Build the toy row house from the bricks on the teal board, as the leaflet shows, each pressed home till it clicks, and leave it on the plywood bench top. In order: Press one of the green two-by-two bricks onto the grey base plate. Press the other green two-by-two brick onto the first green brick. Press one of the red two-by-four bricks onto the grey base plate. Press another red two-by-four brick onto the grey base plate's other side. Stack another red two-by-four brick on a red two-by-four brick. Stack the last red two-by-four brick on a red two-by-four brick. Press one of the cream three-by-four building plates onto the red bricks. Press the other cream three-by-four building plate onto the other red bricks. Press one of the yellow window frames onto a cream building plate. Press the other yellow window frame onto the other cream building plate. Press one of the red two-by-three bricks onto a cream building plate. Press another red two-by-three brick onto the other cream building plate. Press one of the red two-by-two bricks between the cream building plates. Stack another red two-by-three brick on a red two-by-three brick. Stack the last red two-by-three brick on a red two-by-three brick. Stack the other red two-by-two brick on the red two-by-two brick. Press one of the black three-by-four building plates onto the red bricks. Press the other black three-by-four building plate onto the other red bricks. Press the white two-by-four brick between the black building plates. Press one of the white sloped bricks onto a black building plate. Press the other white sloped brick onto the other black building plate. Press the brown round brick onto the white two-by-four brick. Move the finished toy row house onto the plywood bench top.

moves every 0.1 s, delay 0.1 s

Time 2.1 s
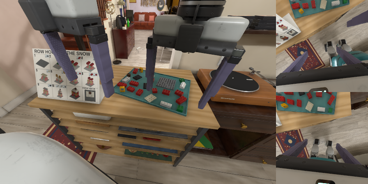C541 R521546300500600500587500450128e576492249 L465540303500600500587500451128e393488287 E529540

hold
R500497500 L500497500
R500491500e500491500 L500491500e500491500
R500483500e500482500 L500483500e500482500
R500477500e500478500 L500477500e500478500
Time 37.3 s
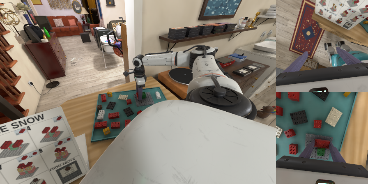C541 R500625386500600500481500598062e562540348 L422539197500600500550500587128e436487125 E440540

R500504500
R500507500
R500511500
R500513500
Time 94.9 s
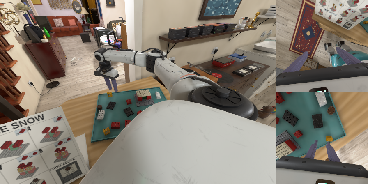C541 R447616392506599511407501537040e511545352 L422540197500600500550500587128e437487125 E440540

R490504502502495501500
R497505501
R500504501
R500502500500500500500
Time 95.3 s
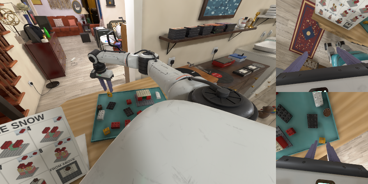C541 R444617392505599513406500533040e509546351 L422540197500600500550500587128e436487125 E440540

hold
hold
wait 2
R501503500498500501500
R501507500496500502500
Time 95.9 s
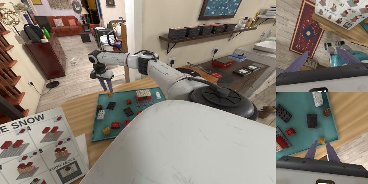C541 R444618392504599512405500533040e509546351 L422540197500600500550500587128e436487125 E440540

R501512500
R500514500
R499514500
R500514500
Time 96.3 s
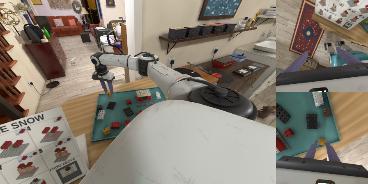C541 R444623392503600509405500533040e508548350 L422540197500600500550500587128e436487125 E440540

R500510500
R500506500
hold
hold
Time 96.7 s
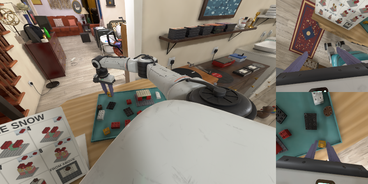C541 R445627392503599510405500533040e508550350 L422540197500600500550500587128e436487125 E440540

R500500500500500500480
hold
hold
hold
hold
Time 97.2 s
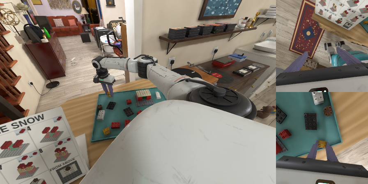C541 R445627392503599510406500533031e508550350 L422540197500600500550500587128e436487125 E440540

hold
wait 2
R501493499
R506487498
R519484497500497500500
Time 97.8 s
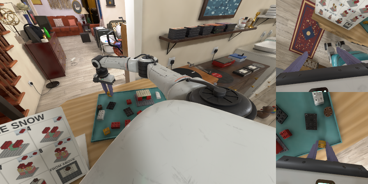C541 R446624392503599510405500533031e510549351 L422540197500600500550500587128e437487125 E440540

R533485494500493500500e542489511
R544486491499490500500
R550487489499488499500
R553488488499486499500
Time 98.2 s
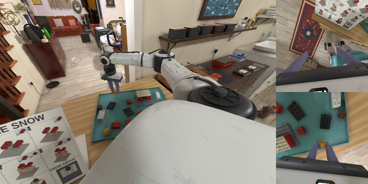C541 R463618388501599511402499519031e532545354 L422540197500600500550500587128e436488125 E440540

R553488488499484499500
R552488489498484499500
R552488489499485499500
R550491489499486500500
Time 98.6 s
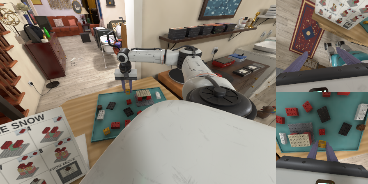C541 R486612383499599511400500496031e557540350 L422540197500600500550500587128e436488125 E440540

R545495490499487500500
R532498493499491499500
R519500496499494499500
R509502498
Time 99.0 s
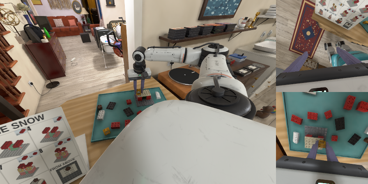C541 R500611380498599510402500481031e571537344 L422540197500600500550500587128e436488125 E440540

R503503499
R500503500
hold
hold
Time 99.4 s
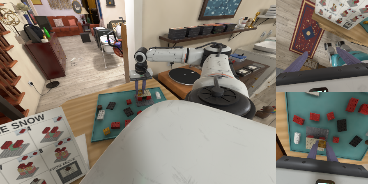C541 R501612380498600510402500480031e571536344 L422540197500600500550500587128e436488125 E440540

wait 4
R500501501500501500500
R500502501500503500500
hold
R500502500
R500503500
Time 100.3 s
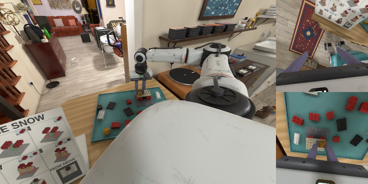C541 R501613380498600510401500483031e571537344 L422540197500600500550500587128e436488125 E440540

R500504500
R500505500
R500508500
R500509500
